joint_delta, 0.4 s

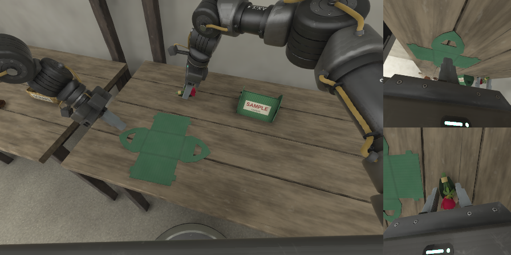R joints 100 2 -105 62 -65 22 -112, 626 8 56, 2 29 -96, 100 -5 0, 39. L joints 98 54 -103 111 -52 30 52, 461 213 65, -15 -63 -76, 97 -24 0, 0. Torso joints 608. Base. Head -1 53. Camera 124 -1 495, 60 -1 -80, -2 -100 0

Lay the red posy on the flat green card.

R501535601766461371754499 L500500500500500500500501 B500500500
